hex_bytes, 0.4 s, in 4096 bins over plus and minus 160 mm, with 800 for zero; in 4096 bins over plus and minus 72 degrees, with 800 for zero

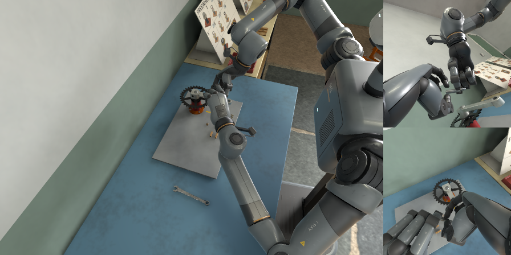R 83 679 668, -26 74 -62, -37 52 77, 0, tips 17 35 108, 25 54 109, 6 44 69, -13 41 61. L 58 665 657, -28 50 82, 14 87 -48, 6, tips 17 -30 107, 25 -62 109, 6 -44 75, -13 -40 67. Camera 1682, -2 79 61, 100 3 0

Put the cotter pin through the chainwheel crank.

800800800800800800FFF8008008008008008008008008008008008007F77EF80F7E982881EF00800800800800800800800800800800800800
